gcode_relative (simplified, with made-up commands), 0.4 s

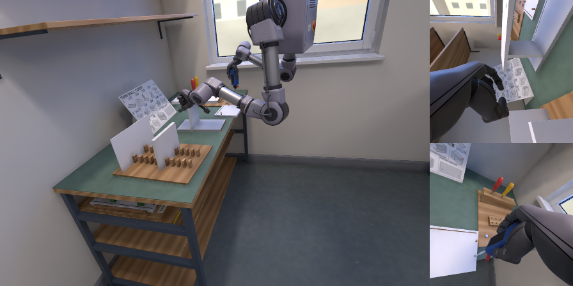R 469 -377 1027, 0 -1 -100, 95 -31 0, 34, tips 10 20 124, 22 68 126, 5 71 126, -13 71 122, -31 63 109. L 479 245 1026, 80 20 -57, -38 90 -21, 6, tips 16 -31 108, 22 -62 110, 5 -43 74, -11 -40 66, -27 -38 59. Base. Camera -272 1140 1417, 47 -75 -47, -87 -48 -11

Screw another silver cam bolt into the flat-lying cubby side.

T1 G91 G1 X0.0 Y0.0 Z0.0 A0.0 B0.0 C0.0 S19.2
T1 M100 (thumb) -1.5 0.1 -0.1
T2 G91 G1 X0.0 Y0.0 Z0.0 A0.0 B0.0 C0.0 S6.8
M100 (base) -14.2 -14.8 3.2
